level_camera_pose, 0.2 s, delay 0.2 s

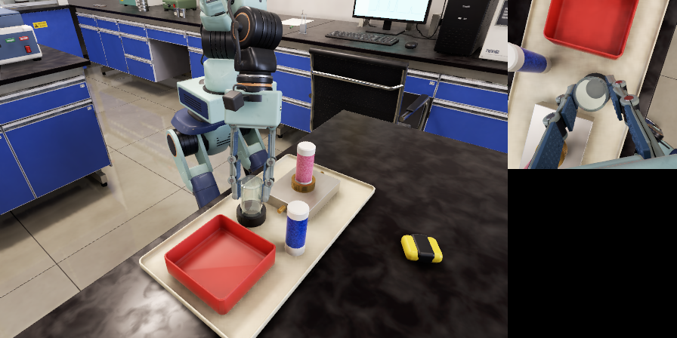R -9 367 486, -4 94 -33, -99 1 16, 43. Camera 445, -1 55 83, 100 1 0
R498592372496594467401501516043

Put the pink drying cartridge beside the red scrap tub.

R498593371496594467401501516067
